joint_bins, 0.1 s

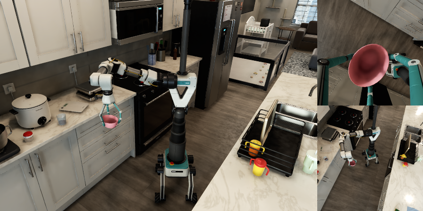R joints -20 116 22 79 -66 92 37, 484 -519 221, 1 1 -100, -80 60 0, 95, tips 0 -55 200, 46 27 200, -46 27 200. Torso joints 357. Base. Camera 1757 -215 1051, -88 1 -48, 0 100 3

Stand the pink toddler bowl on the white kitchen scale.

128 128 128 128 128 128 128 134 128 128 128 128 128 128 128 128 128 128 119 116 117
